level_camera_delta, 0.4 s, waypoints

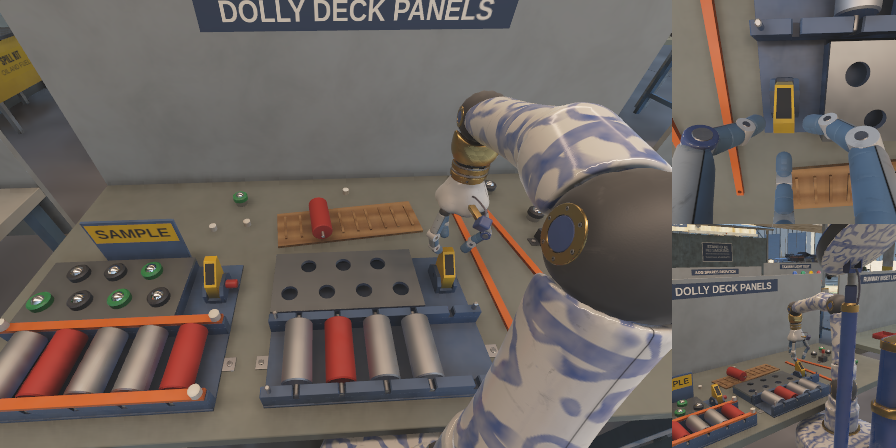R 229 455 430, 2 100 -9, -88 6 47, 43, tips 0 -30 146, 25 15 147, -26 15 147. Base. Camera 1417, 0 69 73, 100 0 0

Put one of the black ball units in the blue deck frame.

R645497510505550497508t500496500i503502500m496502500 B500500500
